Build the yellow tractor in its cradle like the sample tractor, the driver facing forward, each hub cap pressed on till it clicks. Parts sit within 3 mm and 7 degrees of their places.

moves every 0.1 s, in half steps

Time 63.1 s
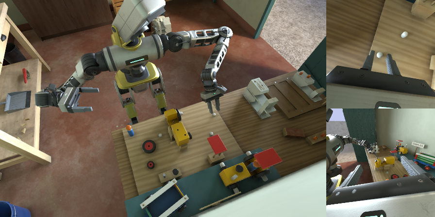C558 R422655362600507499501479402110e350704409 L567718376522583448408500462034e585664470

L504542489
L502536491
L503526493
L501516496
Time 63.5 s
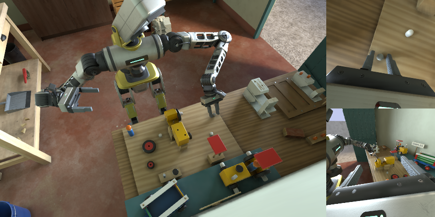C558 R422655362600507499501479402110e350704409 L567725374522583448408500461034e584669468

L502508498
hold
hold
L500500500500500502475
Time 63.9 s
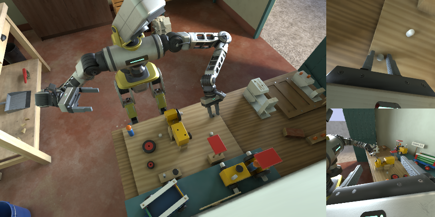C558 R422655362600507499501479402110e350704409 L567726374522583448408499461034e584670468

hold
hold
hold
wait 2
L498490502
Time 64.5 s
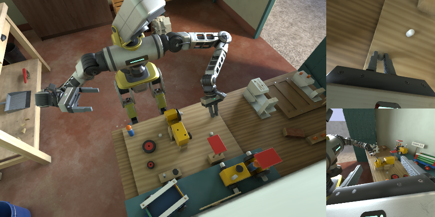C558 R422655362600507499501479402110e350704409 L567726374521583448408499461018e584670468

L496480503501496504500
L490472500499490516500
L482468493498484531500
L476470480497476549500
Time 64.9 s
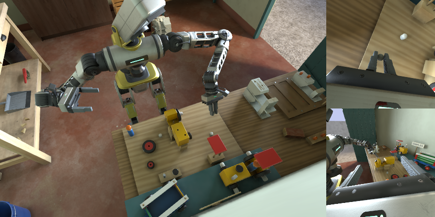C558 R422655362600507499501479402110e350704409 L564719373512585449414483452018e585667468

L469476467499468561500
L464484458505464568500
L462492452509464570500
L462498450513462571500
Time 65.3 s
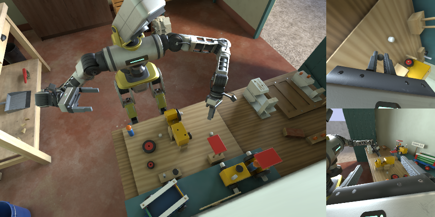C558 R422655362600507499501479402110e350704409 L557716363480585452449449431018e584676461

L460500451517462570500
L460500451525464569500
L461502452531466565500
L459504455535468565500
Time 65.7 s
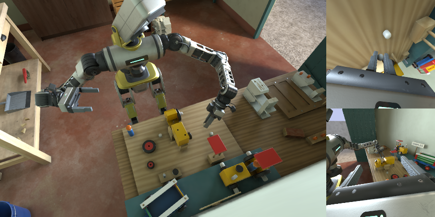C558 R422655362600507499501479402110e350704409 L548716353450576459498452412018e580688447

L457502457539470564500
L454500460542474559500
L453500464543478553500
L458500471536484540500
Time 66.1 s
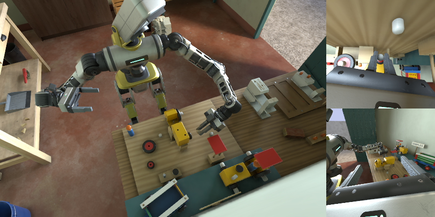C558 R422655362600507499501479402110e350704409 L538716344426561470529488405018e573694433

L464498480526490528500
L473498489513494516500
L484500493
L493500497500500502500
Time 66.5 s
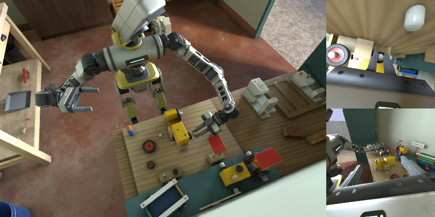C558 R422655362600507499501479402110e350704409 L533716342421555472533500406018e570696429

L498500498500500500500
hold
L500500500
hold
L498500500
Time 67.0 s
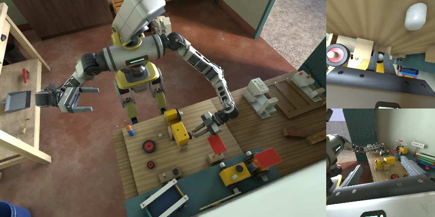C558 R422655362600507499501479402110e350704409 L532716342421555472533500406018e570696428

L494500499502500498500
L491500498
L491498496
L491500496
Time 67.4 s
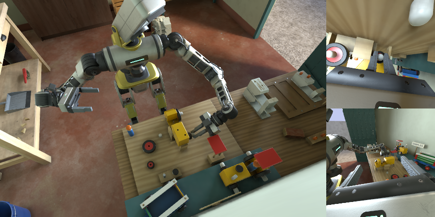C558 R422655362600507499501479402110e350704409 L531716341422556473533500406018e570696428

L491500498
L489500498
L489500496
L489500496
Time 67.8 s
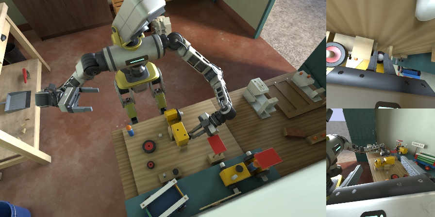C558 R422655362600507499501479402110e350704409 L528716341422556473533500406018e569696427

L491500498
L494500499
hold
hold
L491500498
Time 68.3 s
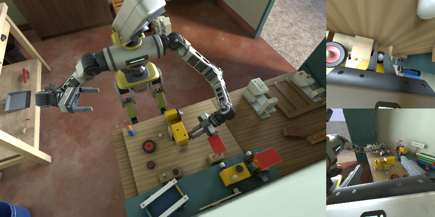C558 R422655362600507499501479402110e350704409 L528716340422557473533500406018e569697427

L487500496
L485500495
L481500497
L481500497498502502500
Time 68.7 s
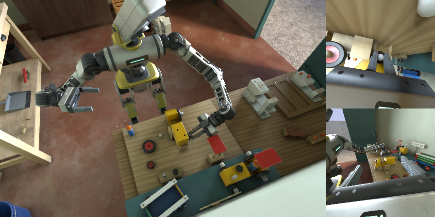C558 R423655362600507499501479402110e350704409 L528716340423557472534500406018e569696426

hold
hold
hold
R505510493506500501500 L490500500
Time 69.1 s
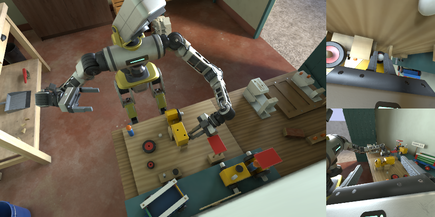C558 R423655362600507499501480402110e350704409 L528716340422557472533499406018e569697426

R515522485515500503500 L494500501
R528538476524500508500 L496500503
R541552470533498512495 L498500502500502502510
R553564468538498517500 L498500502500502502507
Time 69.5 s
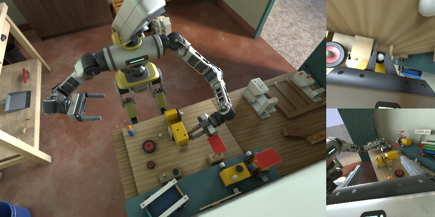C558 R430665356599514503503501400110e347700407 L527716340422556473532500405028e569697426

R561570466540500519484 L500500500500500500500
R563572470539502521500 L509498504
R565572476535502524473 L518496507498500498500
R561568478531504527500e495440432 L527490515491504496500
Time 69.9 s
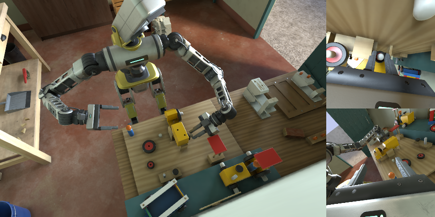C558 R444681350595529508500529404083e342686396 L530715341422556472532498405025e570696427

R555564479526506528500e518484435 L535484522484506493500
R555564479522508528487e541520435 L542476531475512486503
R561566478520510533500e554530431 L550466537459518477500
R562570474517512537487 L555456543447524469514
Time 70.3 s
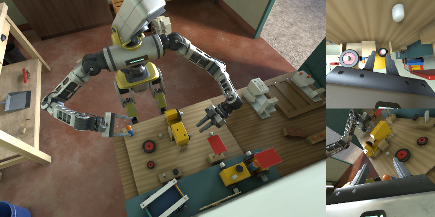C558 R457695346587549509485543411058e350688381 L540709349427559466520470407039e575693436

R562570464510518541500 L557446542440528462500
R558566450502524544497 L558442540437532459516
R551556435492530546500 L562440535439534455500
R542542421484534544500 L565440531440534452516e515474546
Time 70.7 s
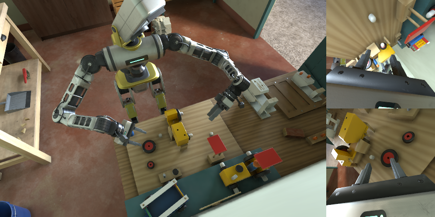C558 R469709333567574494456533417054e367692366 L553696357437562453482430430069e581686449

R531526407474538537500 L566440528444534450500
R522516402471538530500 L566442528445534447515
R516510412472532522500 L570442525447534445500
R511510429476524515500 L573444523450536442503
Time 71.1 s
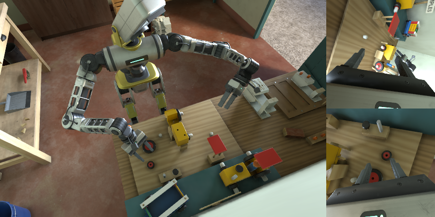C558 R474713314545582464431506427054e383690356 L569683363450564442439426472090e583680458

R508512454485514509500 L577448520454536439500
R503510475493506503500 L578456516456536437500
R502506489496502501500 L581470509457534435500
L580488501461532436500
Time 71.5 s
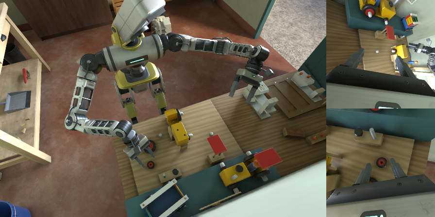C558 R474715309541581458428500431054e387691355 L586675366464563432409461513090e584676461

L572508493468530441500
L555522488474526450500
L534524487481518463500
L519518490489510476500
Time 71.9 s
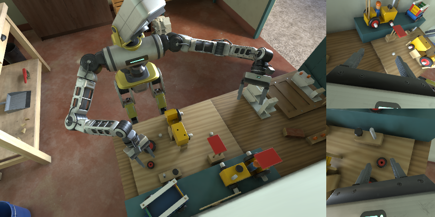C558 R474715309541581458428500431054e387691355 L597679363473561426405497532090e583679461

L507510495496504489500e497510494
hold
hold
hold
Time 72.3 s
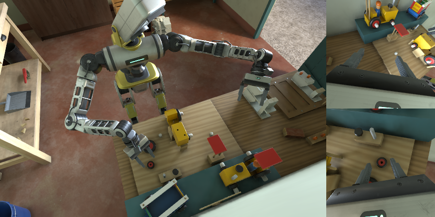C558 R474715309541581458428500431054e387691355 L597680363474562426406500533090e583680460

R502508498
R505520495
R509534492
R510540490
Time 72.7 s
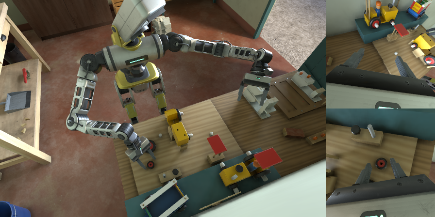C558 R476720307541581458428500431054e388692356 L597680363474562426406500533090e583680460

R511534492500502498500
R507526495
R504516497
R502506498
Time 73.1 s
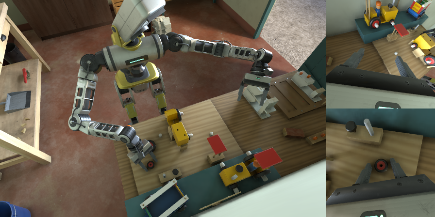C558 R477725306541581457427501431054e389695357 L597680363474562426406500533090e583680460

hold
R500500500
R500500500500500500472
hold
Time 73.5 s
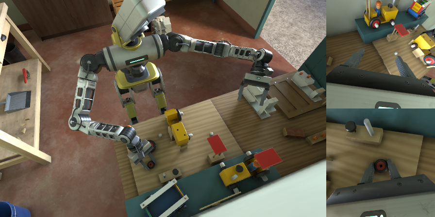C558 R477725306541581457427500431037e389695357 L597680363474562426406500533090e583680460

hold
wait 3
R498492502
R497484505504502497500
R498476511512510490500
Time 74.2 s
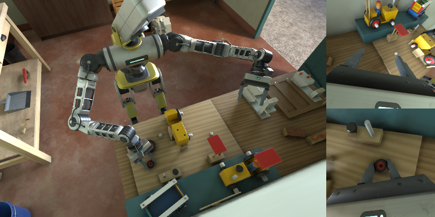C558 R477724307541581458427502432037e389694356 L597680363474562426406500533090e583680460

R501472514523520481500
R506476519534530473500
R511482524545538467500
R515488528553544466500
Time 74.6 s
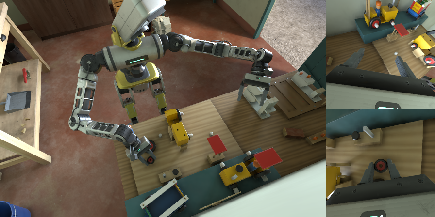C558 R478719311549581468418532453037e389696358 L597680363474562426406500533090e583680460

R519490527557546467500
R522494528559546468500
R522498528560544472500
R522498528563544476500
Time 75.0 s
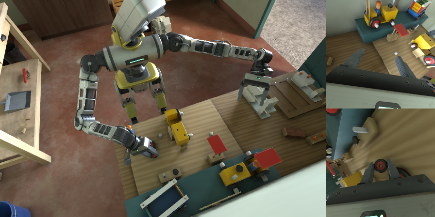C558 R482717317560578485421561504037e392701360 L597680363474562426406500533090e583680460

R524498528565542478500
R523500526568542481500
R523500526569540487500
R523498526570538491500
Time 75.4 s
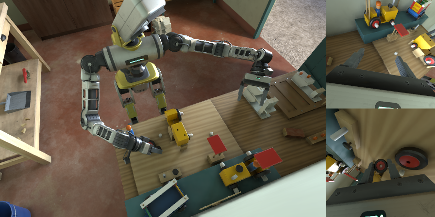C558 R487717323569572503440555558037e398706363 L597680363474562426406500533090e583680460

R523498524570538493500
R524498522570536495500e533518512
R526498521565530498500
R528500517551522499500
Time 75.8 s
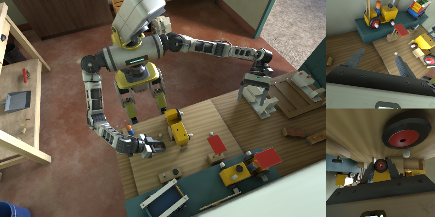C558 R493716328575563520462517591037e405709365 L597680363474562426406500533090e583680460

R525500514536516499500
R520500510520508500500
R513498506508504500500
R509498502
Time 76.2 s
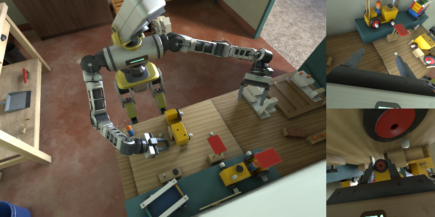C558 R497716331577559525470500595037e408710366 L597680363474562426406500533090e583680460

R502500500
hold
hold
R500500500
R504500499
